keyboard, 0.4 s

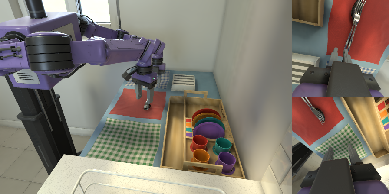R -14 426 661, -1 100 0, 80 1 -60, 49. L 49 508 926, -2 99 -15, -99 0 17, 19. Base. Camera 1405, -1 54 84, 100 2 0

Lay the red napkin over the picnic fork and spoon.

R> d35 f48 w35 q14 x12 L> d22 f3 w15 i3 e1 z11
